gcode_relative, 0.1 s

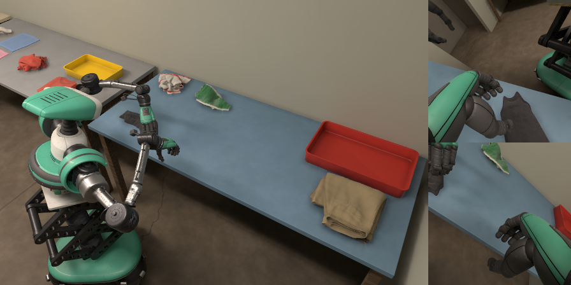R 447 -231 168, -1 0 -100, 90 43 -1, 40, tips 15 19 124, 21 74 125, 4 75 126, -12 75 122, -28 77 109. L 461 72 96, -5 8 -100, 28 96 7, 55, tips 15 -12 124, 21 -81 125, 4 -82 125, -12 -82 122, -27 -84 109. Base. Camera 78 -1316 1296, 37 63 -68, 85 -53 -3

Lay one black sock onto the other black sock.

T1 G91 G1 X0.0 Y0.0 Z0.0 A0.0 B0.0 C0.0 S40.5
T2 G91 G1 X-2.6 Y-4.5 Z-7.3 A0.1 B0.1 C-2.2 S55.0
